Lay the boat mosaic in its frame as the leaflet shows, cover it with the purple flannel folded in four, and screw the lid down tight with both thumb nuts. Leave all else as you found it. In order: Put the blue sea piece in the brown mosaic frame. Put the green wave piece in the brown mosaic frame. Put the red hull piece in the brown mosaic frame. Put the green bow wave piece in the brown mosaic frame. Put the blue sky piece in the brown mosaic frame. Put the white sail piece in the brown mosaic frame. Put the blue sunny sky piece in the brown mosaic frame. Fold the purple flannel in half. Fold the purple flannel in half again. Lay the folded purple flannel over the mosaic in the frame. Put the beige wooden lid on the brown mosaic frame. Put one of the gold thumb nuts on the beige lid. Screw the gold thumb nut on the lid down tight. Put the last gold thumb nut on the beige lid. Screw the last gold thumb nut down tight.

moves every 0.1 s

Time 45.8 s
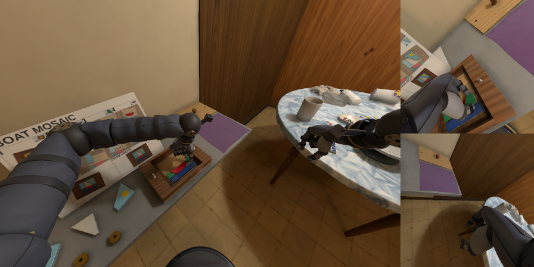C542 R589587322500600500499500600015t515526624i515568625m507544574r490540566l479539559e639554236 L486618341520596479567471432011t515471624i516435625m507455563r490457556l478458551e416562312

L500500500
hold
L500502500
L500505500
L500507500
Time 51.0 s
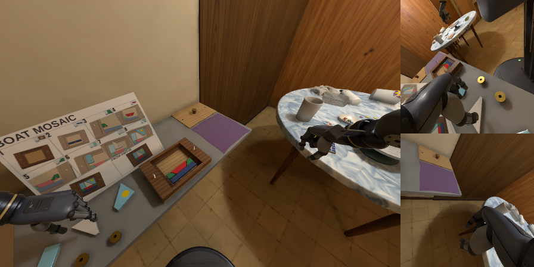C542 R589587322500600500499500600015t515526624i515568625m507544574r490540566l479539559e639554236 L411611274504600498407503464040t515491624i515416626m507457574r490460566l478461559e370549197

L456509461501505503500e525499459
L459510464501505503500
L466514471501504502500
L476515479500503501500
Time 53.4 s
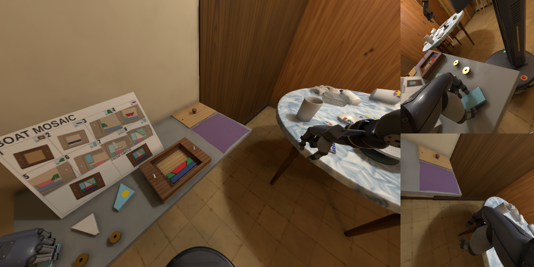C542 R589587322500600500499500600015t515526624i515568625m507544574r490540566l479539559e639554235 L393626258500600500404500471021t515480624i515432626m507457572r490460564l479461558e379550183

Lt501486498i501512497m500500497r500500497l501500497
L500499500m500500497r500500497l501500498
L500492500m500500497l501500498
L501484500t501487497m500500497r500500497l500500498
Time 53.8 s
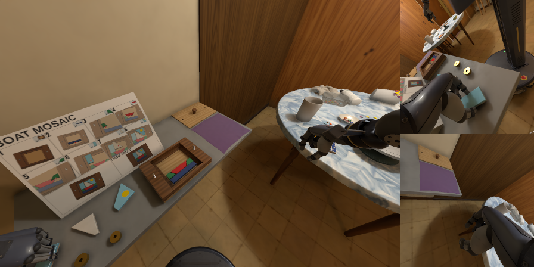C542 R589587322501600500499500600015t515526624i515568625m507544574r490540566l479539559e639554235 L393624258500600500404500472020t515479625i515432626m507457568r490460561l480461555e380549182

L502472501
L504463504500499500500m500500497r500499497l500500498e505498495
L512467513499497501500
L521476523498496501500m500500497l500499498
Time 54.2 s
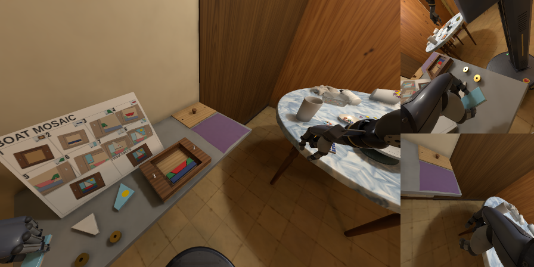C542 R589587322500600500499500600015t515526624i515568625m507544574r490540566l479539559e638554236 L396610263499600499405499469020t515479624i515432626m507457565r490460558l479461553e380548181

L531487535498494501500
L538495543498492502500m500499498r499499499
L541499545498492503500
L542499546498492503500m500499499l500499499
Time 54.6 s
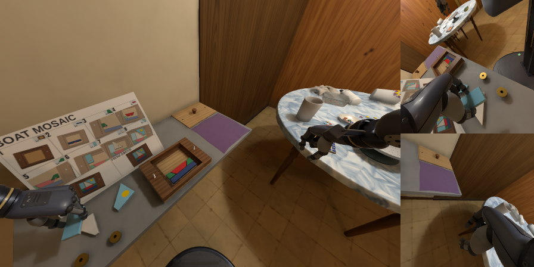C542 R589587322501600500499500600015t515526624i515568625m507544574r490540566l479539559e639554236 L413607281495600495409493459020t515479624i515432626m507456563r490459557l479460552e369546198

L542499546499491503500r500499499
L542499546499491503500
L542499546499492503500
L542499547499492503500
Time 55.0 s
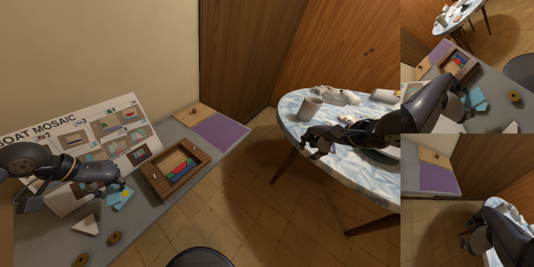C542 R589587322501600500499500600015t515526624i515568625m507544574r490540566l479539559e639554236 L431607301491599491415488448021t515479624i515432626m507455563r490458556l478459551e361552231

L542499547499491503500
L542499547500491504500e516513580
L542499547500491504500
L541499546500492504500
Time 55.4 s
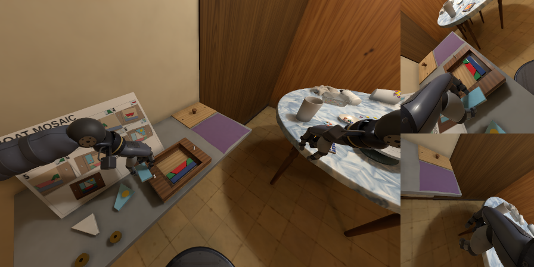C542 R589587322501600500499500600015t515526624i515568625m507544574r490540566l479539559e639554235 L450607321488598488424483438021t515479624i515432626m507455562r490458556l478459551e367559266

L537504541499493504500
L530509535500494503500
L519518523501496502500
L508526511501498501500
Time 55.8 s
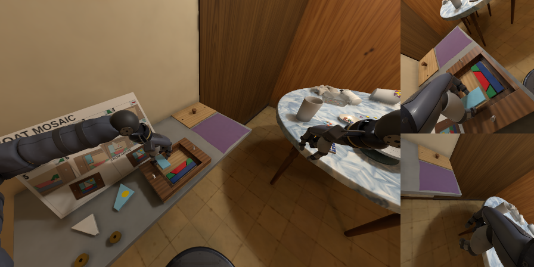C542 R589587322500600500499500600015t515526624i515568625m507544574r490540566l479539559e638554235 L461612333485598486429479432021t515479624i515432626m507455562r490458556l478459551e379562286

L501524503
L499516501e501504500
L500508500e500500500
hold
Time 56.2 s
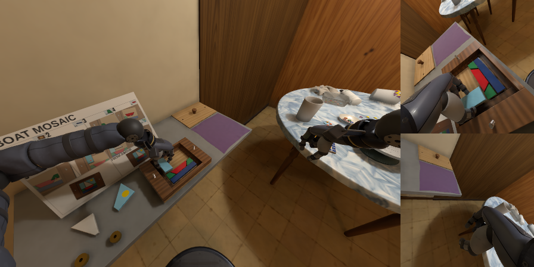C542 R589587322500600500499500600015t515526624i515568625m507544574r490540566l479539559e639554235 L462618334485598486430479432021t515479624i515432626m507455562r490458556l478459551e380565287

hold
L499499500
hold
hold
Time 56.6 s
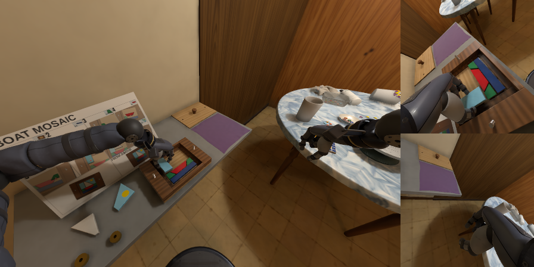C542 R589587322500600500499500600015t515526624i515568625m507544574r490540566l479539559e639554235 L461618334485598486430480432021t515479624i515432626m507455562r490458556l478459551e380565286

L500503500
L500506500
L500507500
L500506500
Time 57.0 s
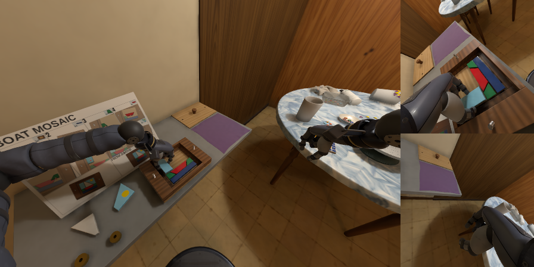C542 R589587322500600500499500600015t515526624i515568625m507544574r490540566l479539559e639554235 L461620334485598486430480432021t515479624i515432626m507455562r490458556l478459551e380566286

Lt500488498i502513497r500499499l500499500
hold
L500500500
hold
Lt500490498i501509498
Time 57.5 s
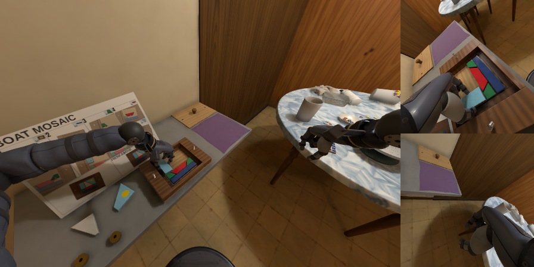C542 R589587322500600500499500600015t515526624i515568625m507544574r490540566l479539559e639554235 L461621334485598486430480432021t515480624i515432626m507455562r490457556l478458551e380566286

Lt500497500i500503500
Lt500501500i500499500
Lt500502500i500498500
Lt500503500i500497500
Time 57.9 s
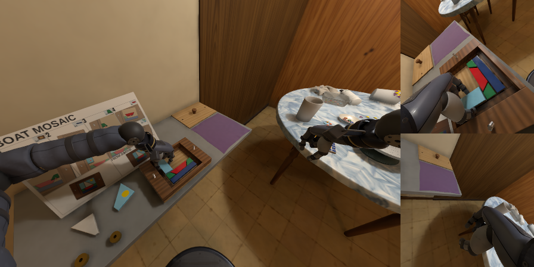C542 R589587322500600500499500600015t515526624i515568625m507544574r490540566l479539559e639554235 L461621334485598486430480432023t514481625i515430626m507455562r490457556l478458551e380566286

Lt500504500i500496500
Lt500502500i500494500m500501505r500502504l501502503
Lt501500500m500501506r500501503l500501503
Lm499499507r500502507l501502506
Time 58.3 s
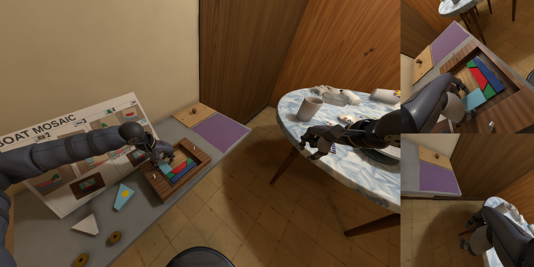C542 R589587322500600500499500600015t515526624i515568625m507544574r490540566l479539559e639554235 L461621334485598486430480432028t514484624i515425626m507456566r490459558l478459553e380566286

Lt501499500m499500506r500501504l500501503
Lt500499500i501499499m500500505
L500498500m500500502r500500502l500500502
L500494500m500500502r500500502
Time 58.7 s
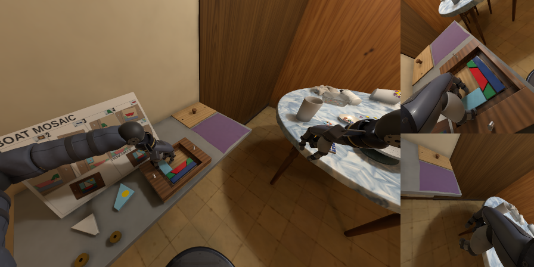C542 R589587322500600500499500600015t515526624i515568625m507544574r490540566l479539559e639554235 L461621334485598486430480432028t515483624i515424625m506456573r490460563l478460556e380566286

L500487500r500500502
L500482500i500501501r500500502l501500502
L500482500r500500502
L500487499
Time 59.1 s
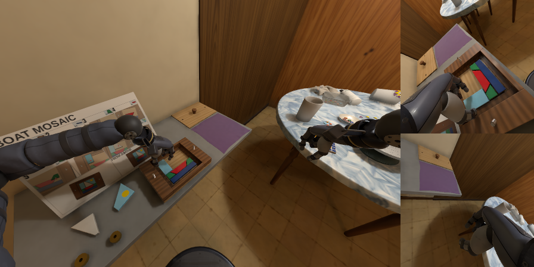C542 R589587322500600500499500600015t515526624i515568625m507544574r490540566l479539559e639554235 L461614334485598486430480432027t515482624i515424626m506456574r490460565l479460559e380563287

L499493500
hold
hold
L500500500
L500499500t500503500i500496500
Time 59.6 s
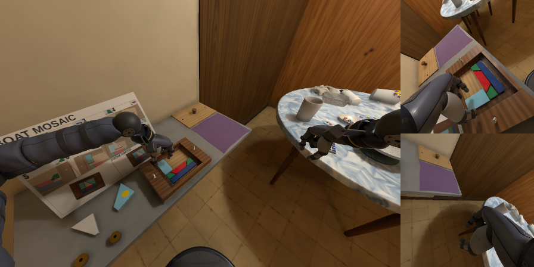C542 R589587322500600500499500600015t515526624i515568625m507544574r490540566l479539559e639554235 L461613334485598486430480432027t515482624i515424626m506456574r490460566l479460559e380563287

L500493499499504500500t500510500i500490500
L498488498498510499500
L492485492497520496500
L485485485497529494500
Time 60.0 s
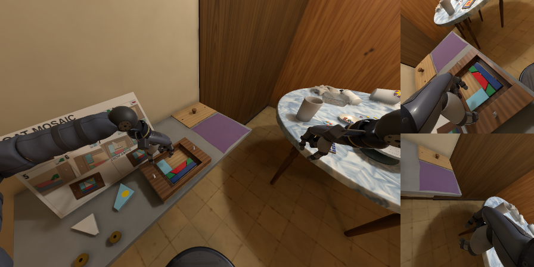C542 R589587322500600500499500600015t515526624i515568625m507544574r490540566l479539559e638554235 L460608332485598486419480445041t515491625i515415626m506456574r490460566l479460559e378561285

L478490478497536493500
L472496473496540493500
L470499471496542493500e488501481
L471500470497543493500e491501485
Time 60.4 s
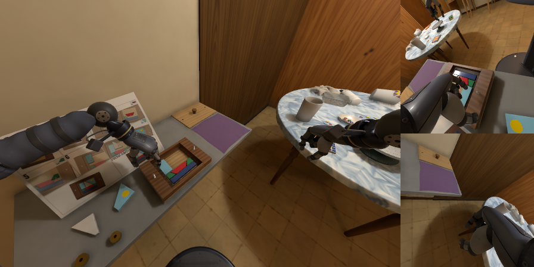C542 R589587322500600500499500600015t515526624i515568625m507544574r490540566l479539559e639554235 L450605323488599489401487492042t515492624i515415626m506456574r490460566l479460559e373562277

L471500470497543493500e494500490
L470501470497543494500
L470500470498543495500
L470500470498543495500
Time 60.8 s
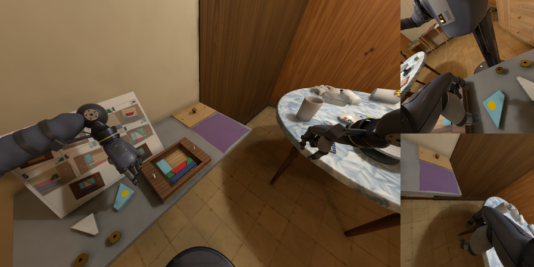C542 R589586322500600500499500600015t515526624i515568625m507544574r490540566l479539559e639554235 L436605308493600494421498561042t515492624i515415626m506456574r490460566l479460559e370562272

L470502470498543496500
L470505470499543496500
L470509470499543497500
L470512470500543497500e493497484
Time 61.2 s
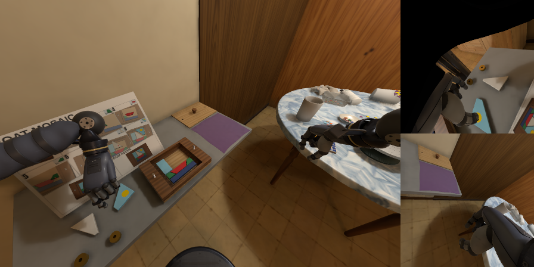C542 R589586322500600500499500600015t515526624i515568625m507544574r490540566l479539559e639554236 L423607295497600497474502597042t515492624i515415626m506456574r490460566l479460559e368563267

L470513470500543498500e491485482
L471514470501542498500e491480479
L475516475501536498500e492487478
L481518480501528499500
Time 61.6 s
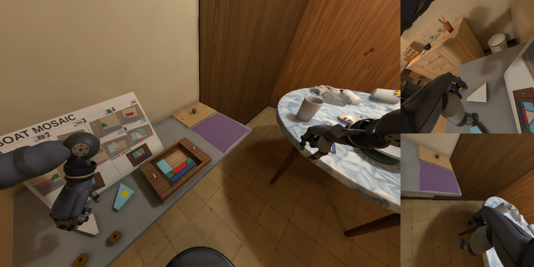C542 R589586322500600500499500600015t515526624i515568625m507544574r490540566l479539559e638554236 L411613283500600499534500594042t515492624i515415626m506456574r490460566l479460559e364557257

L488516488500517500500
L495512495500507501500
L498507499500502501500
hold
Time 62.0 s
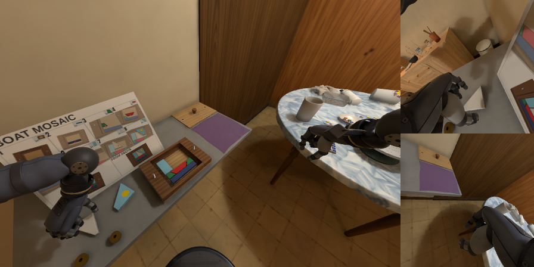C542 R589586322500600500499500600015t515526624i515568625m507544574r490540566l479539559e639554236 L408619280500600500549500587042t515492624i515415626m506456574r490460566l479460559e363557254

L500500500
hold
L500501500t500495500i500502500
L500505500t500494500i500503500
L500509500
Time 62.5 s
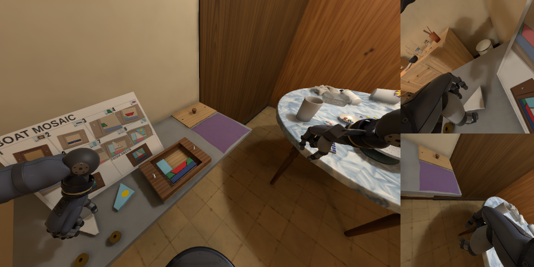C542 R589586322500600500499500600015t515526624i515568625m507544574r490540566l479539559e639554236 L408620280500600500549500587037t515489624i515416626m506456574r490460566l479460559e363558254

L500513500t500496500i499504500
L500515500t500497500i499504500
L500511500t500497500i500504500
Lt500497500i500505500
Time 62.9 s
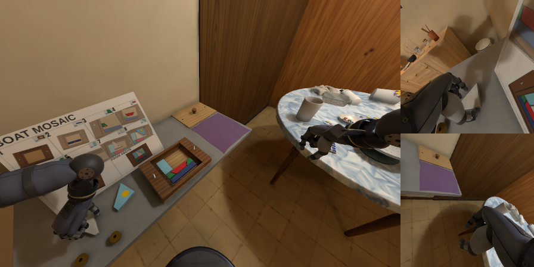C542 R589586322500600500499500600015t515526624i515568625m507544574r490540566l479539559e639554235 L408625280500600500549500587031t515485624i515421626m506456574r490460566l479460559e364559255

Lt500496500i500506500
Lt500496500i500506500
L500500500t500496500i500507500
Lt500496500i500507500
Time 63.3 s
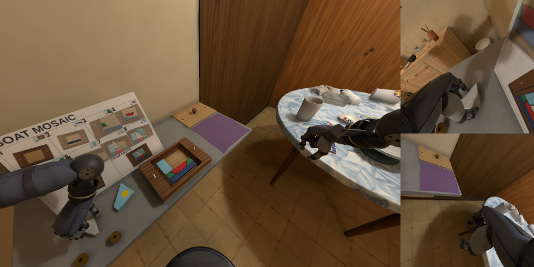C542 R589586322500600500499500600015t515526624i515568625m507544574r490540566l479539559e639554236 L408626280500600500549500587024t515481625i515427626m506456574r490460566l479460559e364559256

Lt500499499i500503499
Lt501495499i501507498m500500499r500500499l500500499
Lt501490498i501511497m500500497r500500497l500500497
Lt501489498
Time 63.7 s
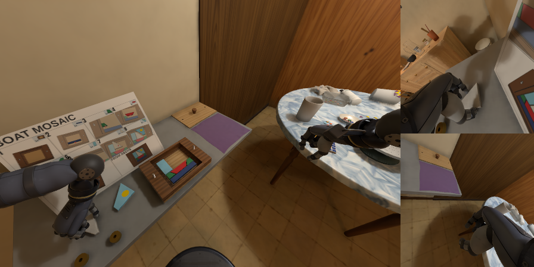C542 R589586322500600500499500600015t515526624i515568625m507544574r490540566l479539559e639554236 L408626280500600500549500587023t515481624i515429625m506456573r490460565l479460558e364559256

Lt501488498m500500497r500500497
Lm500500497r500500497l501499498
L500498500i502511498m500500497l501499498
L500492500m500500497r500500497l501499498
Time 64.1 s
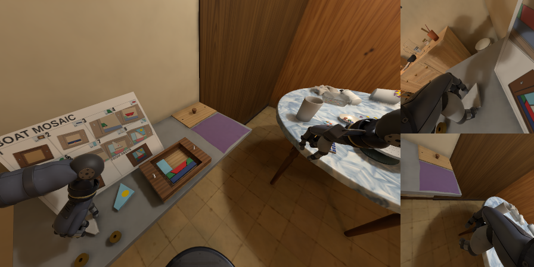C542 R589586322500600500499500600015t515526624i515568625m507544574r490540566l479539559e639554235 L408625280500600500549500587022t515480624i515429625m506456568r490460561l479460555e364559255

L500485500t500488498m500500497r500500497l500500498
L500479500m500500497l500500498
L501475500500499500500m500500497r500499497l500500498e499492498
Re500500500 L502475501500498500500e500485500
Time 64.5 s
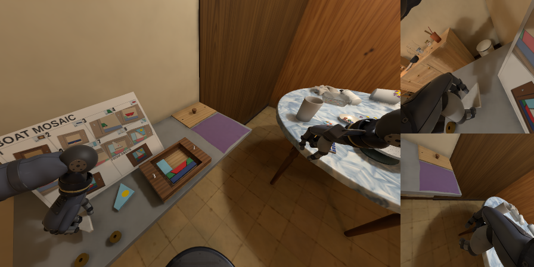C542 R589587322500600500499500600015t515526624i515568625m507544574r490540566l479539559e639554236 L408615280500600500548500588022t515480624i515429625m506456564r490459558l479459552e363557254

L506476506500491500500m500499498l500499498e501485508
Re500499499 L513478513499481500500e504489514
L520485520498470501500t502488498r499499499e506492520
L526494526498462501500
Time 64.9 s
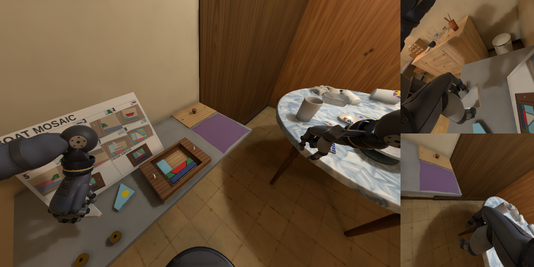C542 R589587322500600500499500600015t515526624i515568625m507544574r490540566l479539559e639554236 L414608285499600499523501597022t515480624i515429625m506455563r490459556l478458551e365552260

L529498528498458501500
L529499528498456502500
L529500528498456502500
L529500528499456502500
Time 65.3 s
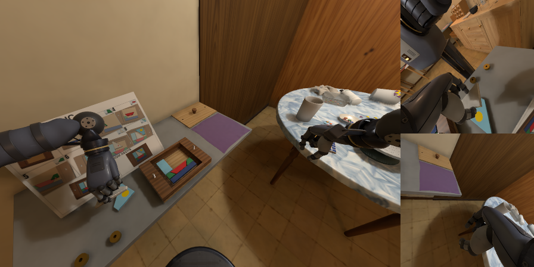C542 R589586322501600500499500600015t515526624i515568625m507544574r490540566l479539559e639554236 L426607298498600494459504591022t515480624i515429625m506455563r490458556l478458551e368551268

L529500528499456502500e503497505
L530499529499457503500
L530499529499456504500
L529500528500456504500
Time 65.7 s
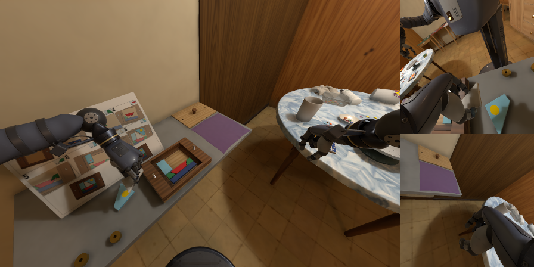C542 R589587322500600500499500600015t515526624i515568625m507544574r490540566l479539559e639554236 L441607312497599490407501538022t515480624i515429625m506455563r490458556l478458551e369551271

L529500528500456504500
L529499528500456504500e504492506
L529499528500458505500
L528499527500460505500
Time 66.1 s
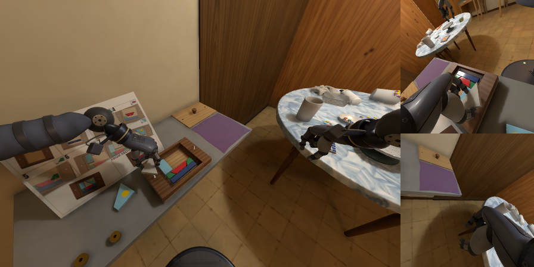C542 R589586322501600500499500600015t515526624i515568625m507544574r490540566l479539559e639554236 L454606324497599486403493475022t515480624i515429625m506455563r490458556l478458551e371547274

L527500525501461505500
L526500524501462505500
L525500523500464506500e522480527
L524504522500467506500e527481530
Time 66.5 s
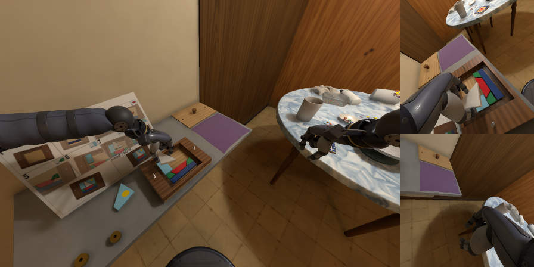C542 R589587322501600500499500600015t515526624i515568625m507544574r490540566l479539559e639554236 L465607334497599483433486427022t515480624i515429625m506455563r490458556l478458551e379541285

L521511519501471505500e527489528
L513520512501481503500e520502521
L506526506501491502500e512509514
L501523502501496501500e507508508
